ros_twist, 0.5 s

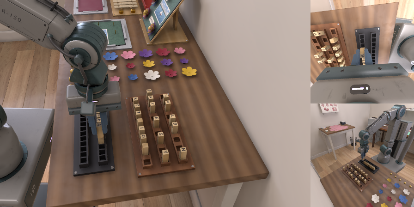R 371 -23 97, 1 0 -100, -98 -19 -1, 13. Camera 495 -490 611, 1 73 -68, 100 1 3

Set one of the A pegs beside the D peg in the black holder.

twist: {linear: {x: -0.004, y: -0.001, z: -0.076}, angular: {x: 0.00, y: 0.00, z: 0.00}}
gripper: {position: 0.000}
